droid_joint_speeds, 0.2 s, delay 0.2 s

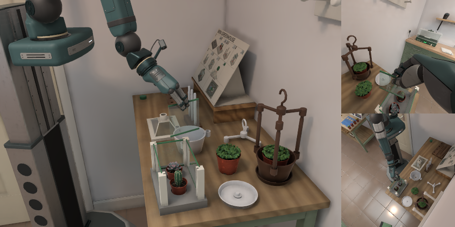R joints 24 40 126 -33 43, 553 -186 288, 42 26 -87, 54 -84 1, 0, tips 15 41 124, 24 54 125, 6 55 125. Torso joints 916. Base. Camera 679 -990 652, -18 88 -43, 98 17 -5

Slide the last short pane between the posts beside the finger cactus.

[0.30, 0.34, -0.48, 0.15, 0.02, 1.00, 0.000, 0.000, 0.000, 0.000, 0.000, 0.000, 0.000, 0.000, 0.000, 0.000, 0.000, 0.000, 0.00]
